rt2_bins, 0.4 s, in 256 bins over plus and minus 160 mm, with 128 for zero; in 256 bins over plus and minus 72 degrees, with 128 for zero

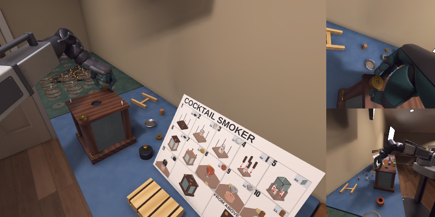R 673 213 1083, -1 0 -100, 70 -71 0, 25, tips 15 26 121, 24 66 123, 6 65 122, -8 28 66, -16 31 57. Base. Camera 251 -439 1457, 65 52 -56, 61 -79 -2

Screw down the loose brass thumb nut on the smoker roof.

0 128 129 127 128 128 211 166 128 124 128 128 131 128 128 131 128 128 128 132 127 127 130 128 128 128
